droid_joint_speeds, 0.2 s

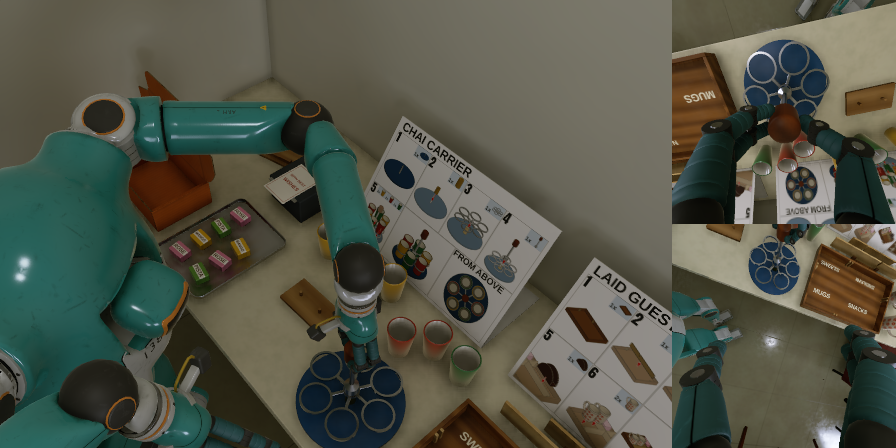R joints 0 121 34 141 -63 57 -96, 306 -206 1109, 33 26 -91, 90 -38 22, 126, tips 0 -75 146, 12 74 147, -12 74 147. L joints 90 35 -73 91 -92 88 -164, 458 24 936, 0 -1 -100, -54 84 -1, 25, tips 0 24 145, 12 -18 147, -12 -19 146. Torso joints 482. Base. Camera 476 -507 1894, -6 64 -76, 99 11 1

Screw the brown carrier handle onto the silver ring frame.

[0.00, 0.00, 0.00, 0.00, 0.00, 0.00, 0.00, 0.00, 0.000, 0.000, 0.000, 0.000, 0.000, 0.000, 0.000, 0.000, 0.000, 0.00, 0.00, 0.00, -0.02, 0.00, 0.00, -0.02, 0.77, 0.000, 0.006, 0.000, 0.000, -0.023, 0.002, 0.000, -0.023, 0.002, 0.000, 0.000, 0.000, 0.00]
